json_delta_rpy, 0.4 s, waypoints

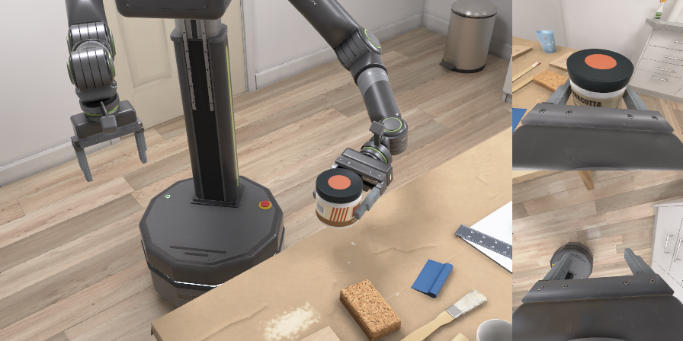R 638 39 216, 0 0 -100, 62 -78 0, 100. L 577 471 115, 84 -49 -25, -50 -87 0, 89. Camera 1444 498 860, -78 -17 -61, -18 98 -5

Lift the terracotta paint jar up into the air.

{"right": {"position": {"x": -0.3, "y": -0.5, "z": 0.3}}, "left": {"position": {"x": 21.7, "y": -156.1, "z": 0.7}, "rotation": {"roll": 0.0, "pitch": -0.4, "yaw": -5.6}, "grip": 0.72}}
